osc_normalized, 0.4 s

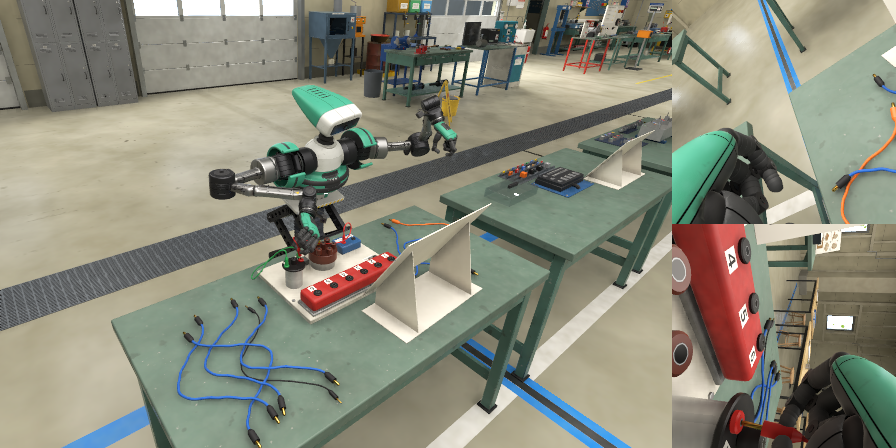R 502 -431 141, 9 -76 -64, 99 2 11, 1, tips 17 35 107, 19 56 108, 6 45 63, -10 43 56, -22 42 51. L 466 330 324, -1 -1 -100, -99 -14 1, 16, tips 18 -25 106, 17 -68 108, 6 -44 74, -10 -40 66, -21 -39 60. Base. Camera 1496 -1105 917, -67 56 -48, 63 78 4

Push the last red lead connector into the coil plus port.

[-0.002, 0.015, -0.028, 0.000, 0.000, 0.000, 1.00, 0.000, 0.000, 0.000, 0.000, 0.000, 0.000, 0.000, 0.000, 0.000, 0.000, 0.000, 0.000, 0.000, 0.000, 0.000, 0.000, 0.000, 0.000, 0.000, 0.000, 0.000, 0.67, 0.000, 0.000, 0.000, 0.000, 0.000, 0.000, 0.000, 0.000, 0.000, 0.000, 0.000, 0.000, 0.000, 0.000, 0.000, 0.000, 0.000, 0.000]
